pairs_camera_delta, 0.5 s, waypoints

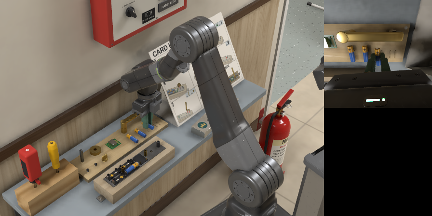R -53 56 1772, 0 78 63, 62 -49 61, 13. Base. Camera 1204, 1 -78 -63

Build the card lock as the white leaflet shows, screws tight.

position x=-30 y=+38 z=-95 rotation rx=+0.3 ry=-30.0 rz=-24.1 grip=-13 | base forward=+0 left=+0 turn_left=+0.0
